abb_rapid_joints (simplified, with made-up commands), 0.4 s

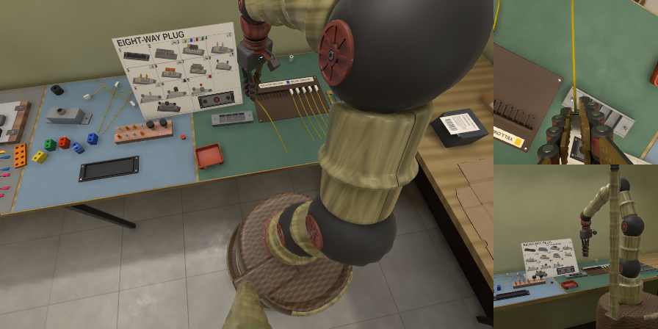R joints 14 -7 25 101 1 61 -26, 486 -108 176, 0 1 -100, -20 98 1, 9. Torso joints 29. Base. Camera 28 162 736, 37 -20 -91, -47 -88 0
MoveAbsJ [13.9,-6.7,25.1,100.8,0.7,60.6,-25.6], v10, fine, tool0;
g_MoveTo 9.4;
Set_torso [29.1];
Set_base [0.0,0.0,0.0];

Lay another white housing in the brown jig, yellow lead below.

MoveAbsJ [24.7,-0.9,24.3,94.9,0.2,61.5,-24.7], v300, fine, tool0;
g_MoveTo 8.0;
